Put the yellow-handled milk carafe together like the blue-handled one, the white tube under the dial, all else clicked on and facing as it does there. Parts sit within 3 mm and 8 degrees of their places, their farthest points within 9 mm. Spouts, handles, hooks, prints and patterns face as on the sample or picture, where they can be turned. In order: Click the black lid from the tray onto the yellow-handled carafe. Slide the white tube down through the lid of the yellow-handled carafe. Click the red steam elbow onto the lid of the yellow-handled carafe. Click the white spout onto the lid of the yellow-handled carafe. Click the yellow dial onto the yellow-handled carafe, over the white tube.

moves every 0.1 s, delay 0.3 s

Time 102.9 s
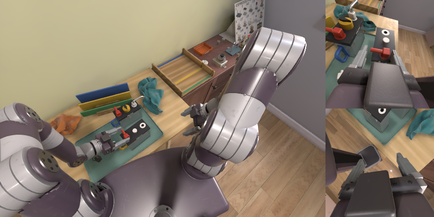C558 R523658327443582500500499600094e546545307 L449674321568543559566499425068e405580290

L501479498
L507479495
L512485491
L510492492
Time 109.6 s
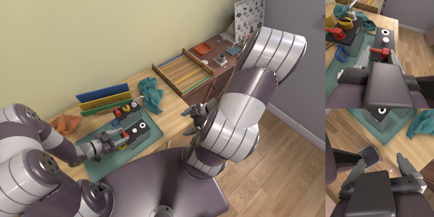C558 R523658327443582500500500600094e546545307 L448673321568545559566499425054e406579289

hold
hold
L500501499
L500503499
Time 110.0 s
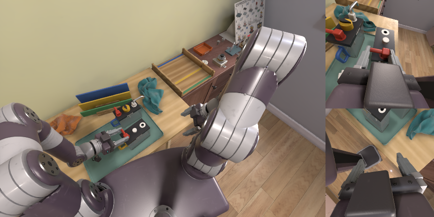C558 R523658327443582500500499600094e546545307 L449672321568544559566499425054e407578289

L500503499
L500501499500500500514
hold
hold
L500500500
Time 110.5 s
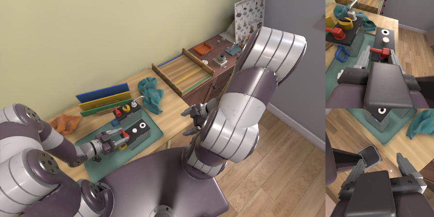C558 R523658327443582500500499600094e546545307 L449674321568544559566499425054e406580289

hold
hold
L500500499
hold
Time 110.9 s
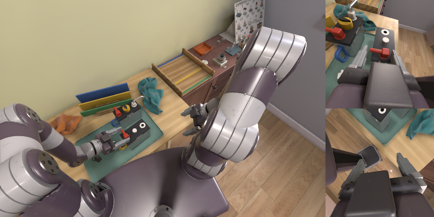C558 R523658327443582500500499600094e546545307 L449674321568544559566499425068e406580289

hold
L493491494
L485483490499500501500
L476481495497497505500
L470485504494494509500
L466497512491493512500
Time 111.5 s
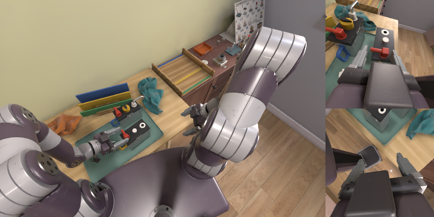C558 R523658327443582500500500600094e546545307 L447671319568544559566499425068e405579288

L465512516490492513472
L464527518490491514500
L465537517490491513500
L467542515490492513500
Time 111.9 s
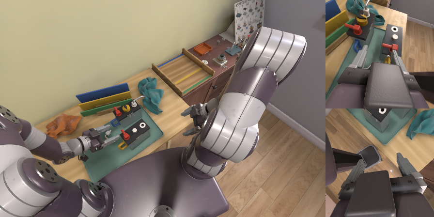C558 R523658327443582500500499600094e546545308 L434668322556558559572501430067e406567282

L469543513491493512500
L476537510493494510500
L482528507494495508500
L490516503
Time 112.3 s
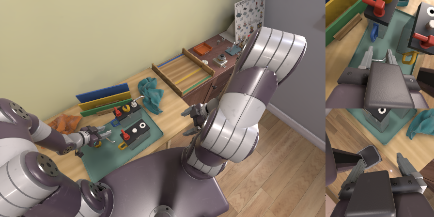C558 R523658327443582500500499600094e546545307 L420684329538575555578506438040e406572287

L496506501499498503500
hold
hold
L500499498500500500500
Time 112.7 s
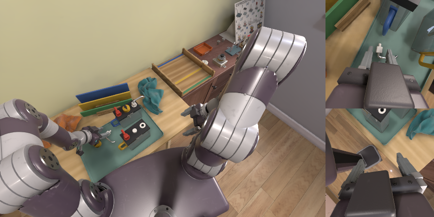C558 R523658327443582500500500600094e546545307 L414694332528581551581508442040e405579292

hold
hold
hold
L501508500
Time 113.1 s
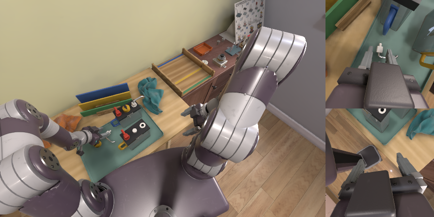C558 R523658327443582500500499600094e546545307 L413694332527581551581509443040e405579292

L501517501
L502521502
L501519502
L501513500
L501506499
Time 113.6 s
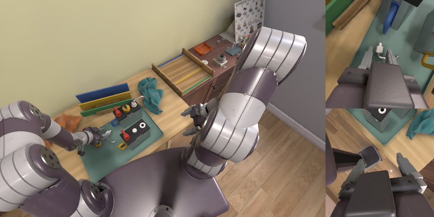C558 R523658327443582500500499600094e546545307 L413698332527581551581509443040e405583293

hold
hold
L500499499
L500500499500500500461
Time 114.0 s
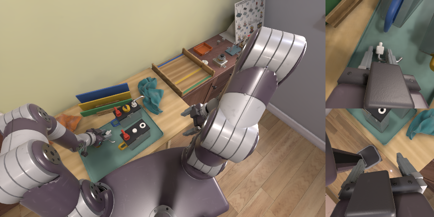C558 R523658327443582500500500600094e546545307 L414704333527581551581509443040e404589295

hold
L500499499
hold
hold
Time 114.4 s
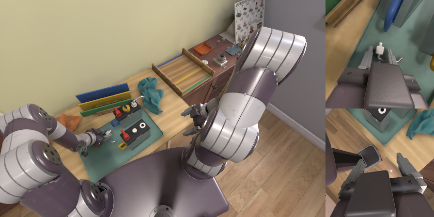C558 R523658327443582500500500600094e546545307 L414704333527581551581509443032e404589295

hold
L501490498502503501500
L502481498503506502500
L503479497505511503500
L504482496507514504500
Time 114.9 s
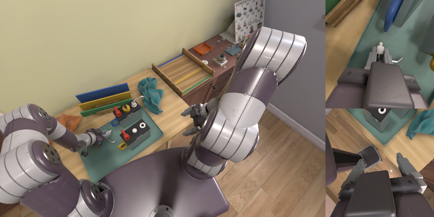C558 R523658327443582500500500600094e546545307 L414704333527581551581509442021e404589295

L504484496509516505500
L504485496509517505500
L504485495509517505500
L505486495509517505500
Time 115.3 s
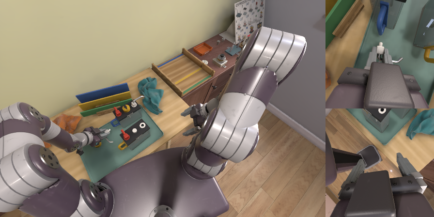C558 R523658327443582500500500600094e546545307 L415696332531579553570519431021e404583292

L505486496509517506500
L505486496509517505500
L506486496509517505500
L506486496509517505500
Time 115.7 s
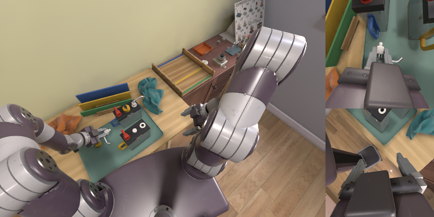C558 R523658327443582500500500600094e546545307 L417690330539574555549534420021e403580289

L505486496510516505500
L505486496510516505500
L506488496510516505500
L506488497510517504500
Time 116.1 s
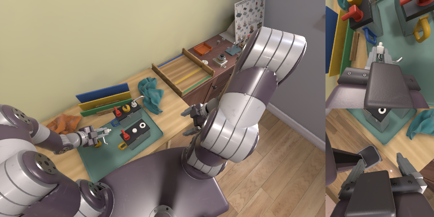C558 R523658327443582500500500600094e546545307 L419684329546570554525548416021e403577286

L507488497510517504500
L507488496510516505500
L507488496510516504500
L507488497510517504500
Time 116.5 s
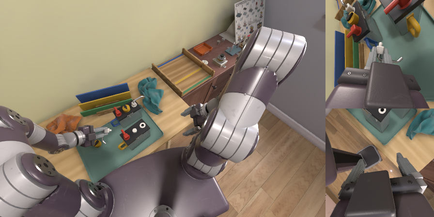C558 R523658327443582500500499600094e546545307 L422679328555566552502561421021e403575284

L507489497510517504500
L507490497510516504500
L507490497511516504500
L507490498511516503500
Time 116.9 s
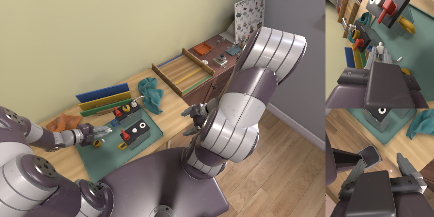C558 R523658327443582500500499600094e546545307 L424674326562562547480571433021e403573284

L508490497511516503500
L508491497511516503500
L508491498511516503500
L508492498511516503500
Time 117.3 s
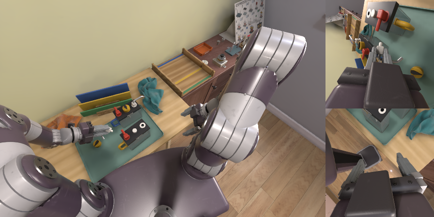C558 R523658327443582500500499600094e546545307 L427670325569559541462579451021e404572284

L509492498511516503500
L509492498511516503500
L508492498511516502500
L508493498511516502500
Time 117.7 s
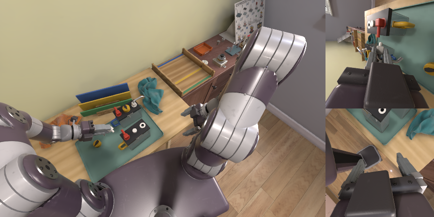C558 R523658327443582500500499600094e546545307 L431667325575556534449583475021e405572284

L509493499511516502500
L509493499512516501500
L509494499512516501500
L509495499511516501500
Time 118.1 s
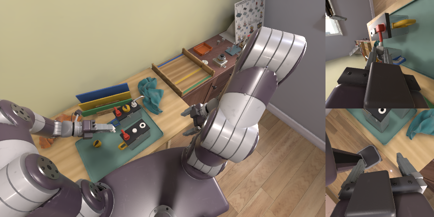C558 R523658327443582500500499600094e546545307 L434664324580554524444583501021e407572286

L510495499511516501500
L510495499511516501500
L510495499511516500500
L510496499511516500500
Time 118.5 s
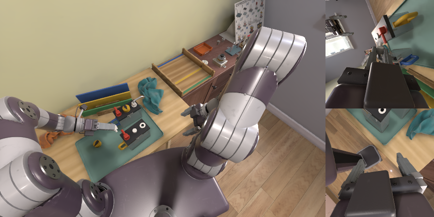C558 R523658327443582500500499600094e546545307 L438662324584553514446579528021e409572289

L510496500512516500500
L510497500512516499500
L510497501511516499500
L510497501511516499500
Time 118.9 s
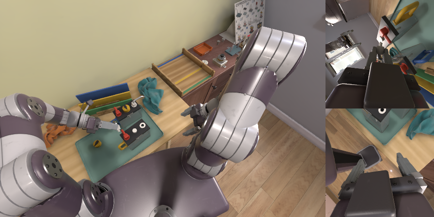C558 R523658327443582500500500600094e546545307 L442661324586552502455572552021e412573291

L510498501511516499500
L511498501511516499500
L511499501511516498500
L511499501511517498500
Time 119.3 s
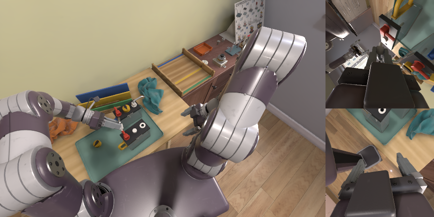C558 R523658327443582500500500600094e546545307 L446660325585551491471562573021e415574295

L511500501510516498500
L511500502510517498500
L511501502510517497500
L512501502510516497500
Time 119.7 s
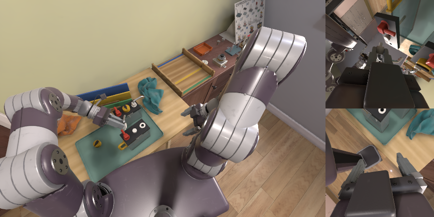C558 R523658327443582500500500600094e546545307 L450659326583552478492550586021e418576299

L512501503510516497500
L512501503510517497500
L512502503510517496500
L512503504509517496500
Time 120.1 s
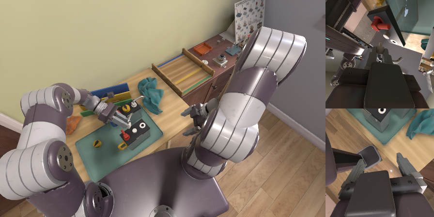C558 R523658327443582500500500600094e546545307 L455660327578552466515537592021e423579303

L513503504509517496500
L513504504509517495500
L513504505508517495500
L512505505507515496500
